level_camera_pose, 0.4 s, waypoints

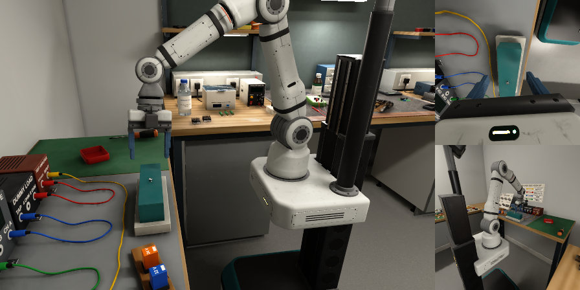R -180 345 734, -2 97 -22, 94 9 32, 82. Base. Camera 481, 1 39 92, 100 -2 0
R455586434498597478594509532082 B500500500

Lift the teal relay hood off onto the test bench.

R457587423507595468598500521082
